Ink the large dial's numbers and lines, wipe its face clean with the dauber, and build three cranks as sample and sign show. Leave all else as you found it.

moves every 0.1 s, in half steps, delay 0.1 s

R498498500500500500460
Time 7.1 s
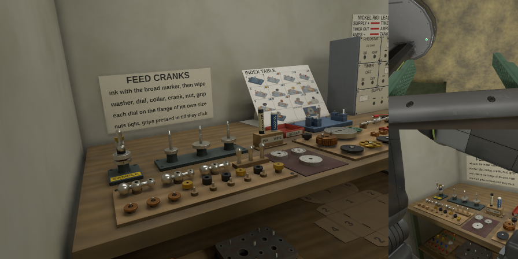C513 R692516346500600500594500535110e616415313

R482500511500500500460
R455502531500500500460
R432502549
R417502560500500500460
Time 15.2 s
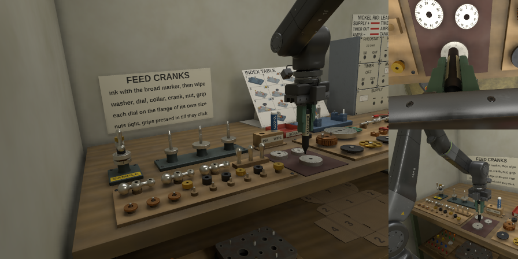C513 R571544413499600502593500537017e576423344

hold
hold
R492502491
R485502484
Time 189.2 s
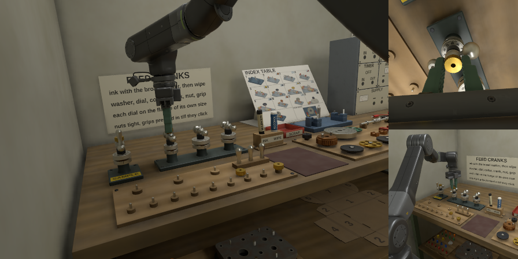C513 R475539427500600500504500600024e528454355

R502498500500610500500
R502498500500610500500
R502498500500612500500
R502498500500612500500
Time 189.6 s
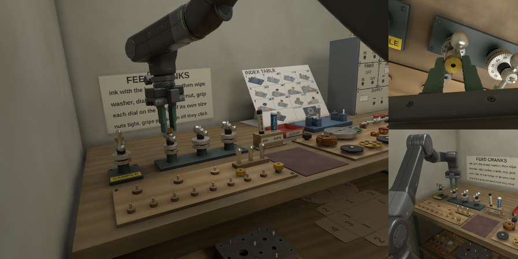C513 R475539427500600500577500564024e528454355

R502498500500610500500
R502498498500610500500
R502498498500612500500
R502498500500612500500
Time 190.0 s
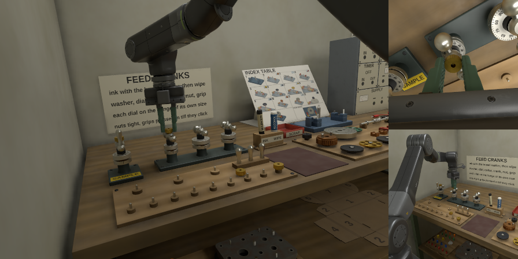C513 R475539427500600500599500486024e528454355

R502498500500610500500
R502498500500610500500
R502498500500612500500
R502498500500612500500
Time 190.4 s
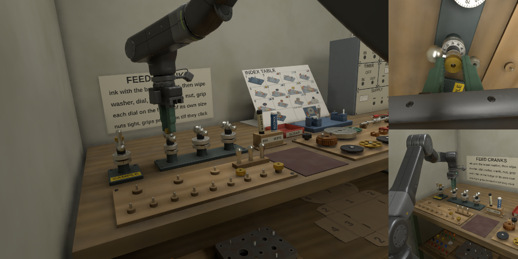C513 R475539427500600500556500417024e528454355

R502498500500612500500
R502498500500610500500
R502498500500602500500
R502498500500566500500
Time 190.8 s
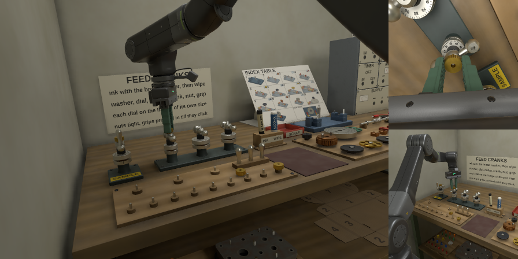C513 R475539427500600500476500403024e528454355

hold
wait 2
R502496500500500500510
R502496500500500500507
hold
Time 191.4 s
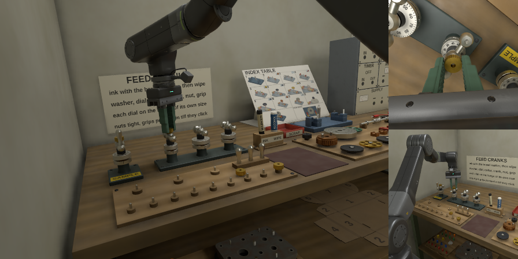C513 R475539427500600500449500414024e528454355

hold
hold
hold
R504500497500474500500
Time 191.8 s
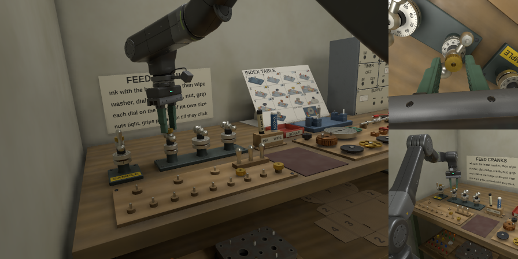C513 R475539427500600500449500414034e528454355

R504500497500430500500
R502498498500400502500
R502496500500390502500
R504496499500390500500
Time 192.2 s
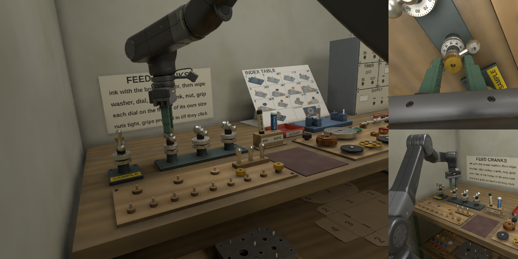C513 R475539427500600500501500400031e528454355

R502498500500390500500
R502498498500388500500
R502498498500388500500
R504498497500390500500
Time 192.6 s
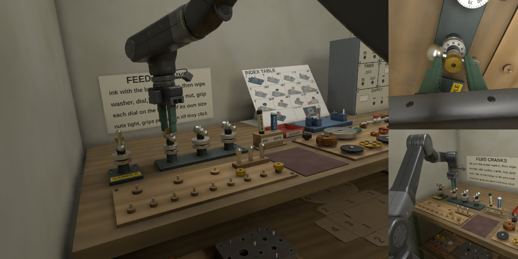C513 R475539427500600500575500434031e528454355

R504498499500390500500
R502498500500388500500
R502498500500388500500
R502498498500390500500
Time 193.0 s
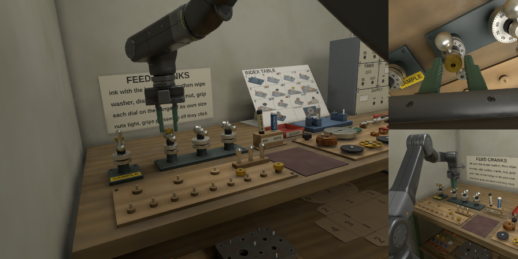C513 R475539427500600500599500511031e528454355

R504498499500390500500
R504498499500388500500
R502498500500388500500
R502498498500390500500
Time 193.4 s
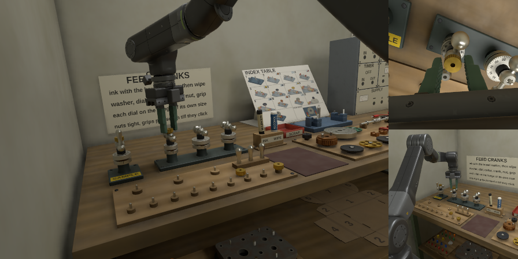C513 R475539427500600500558500581031e528454355

R502498498500390500500
R502498500500388500500
R502498500500388500500
R504498499500390500500
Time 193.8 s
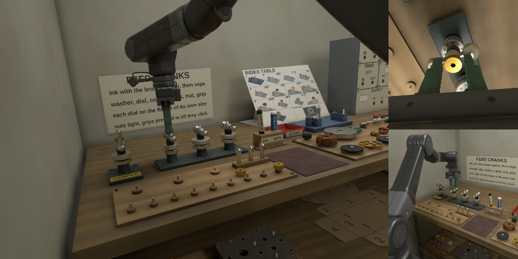C513 R475539427500600500479500598031e528454355

R504498497500390500500
R502498498500390500500
R502498500500388502500
R502498500500388502500
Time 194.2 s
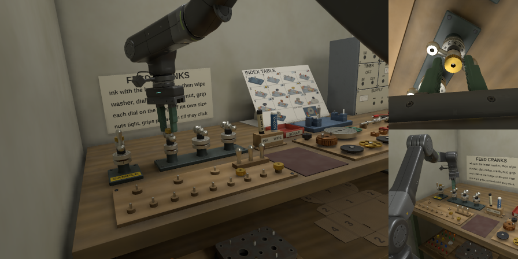C513 R475539427500600500414500550031e528454355

R504498499500390500500
R502498498500390500500
R502498498500388500500
R502498500500414500500
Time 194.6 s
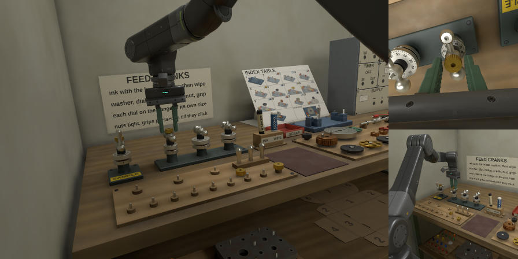C513 R475539427500600500405500470031e528454355

R504498499500458500500
hold
hold
R502496500500502502483
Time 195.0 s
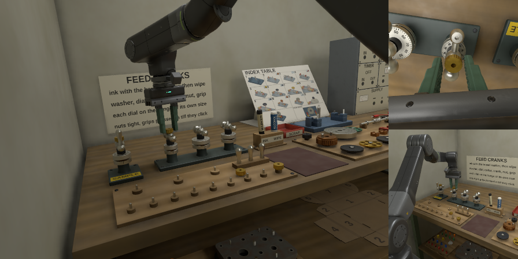C513 R475539427501600500418500443031e528454355

hold
R502498498500500500500
hold
hold
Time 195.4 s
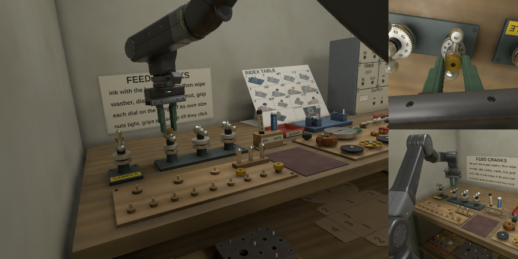C513 R475539427500600500417500444024e528454355

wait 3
R504498499500546500500
R504498499500592500500
R504498499500608500500
R502498498500608500500
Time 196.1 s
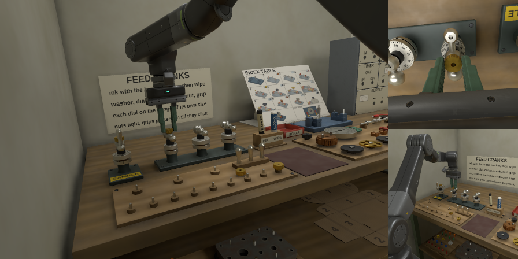C513 R475539427500600500403500474024e528454355

R502498498500610500500
R502498498500610500500
R502498498500610500500
R502498498500610500500
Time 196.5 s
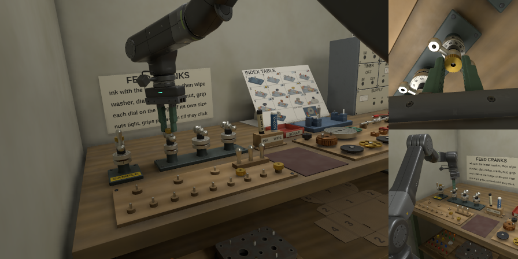C513 R475539427500600500415500553024e528454355

R502498500500610500500
R502498500500608500500
R502498500500608500500
R502498500500610500500
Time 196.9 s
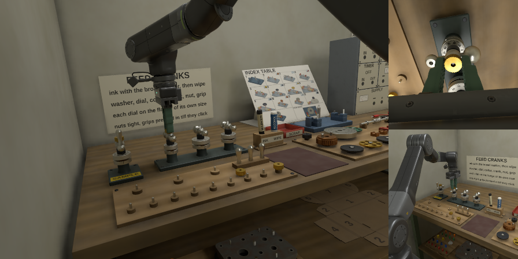C513 R475539427500600500481500598024e528454355

R502498500500610500500
R502498500500610500500
R502498500500610500500
R502498500500608500500
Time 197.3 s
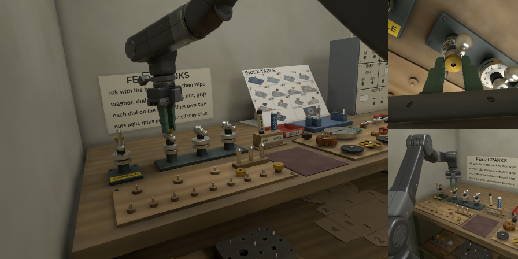C513 R475539427500600500559500581024e528454355

R502498500500598500500
R502498500500586500500
R502498500500580500500
R502498500500580500500
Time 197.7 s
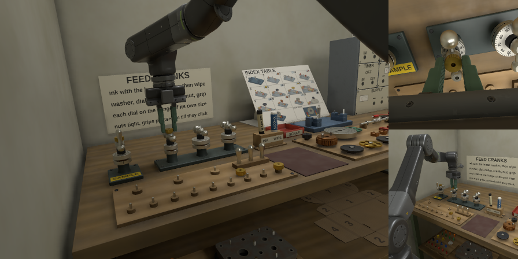C513 R475539427500600500598500520024e528454355

R502498500500580500500
R502498500500582500500
R502498498500582500500
R502498498502576500500
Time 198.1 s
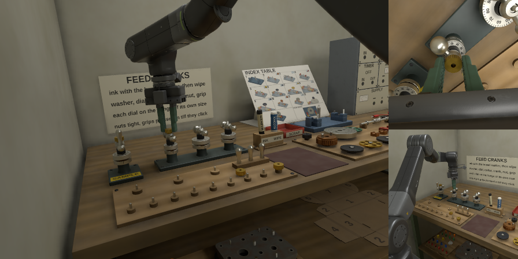C513 R475539427500600500593500462025e528455356

R502498498502548500500
R502498500500518502500
hold
R502498500500502500500
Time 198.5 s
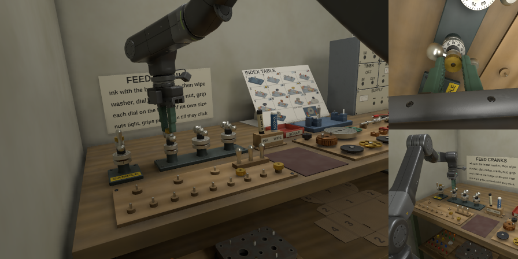C513 R475539427500600500573500432023e528454355

hold
hold
R502498500500500500510
hold
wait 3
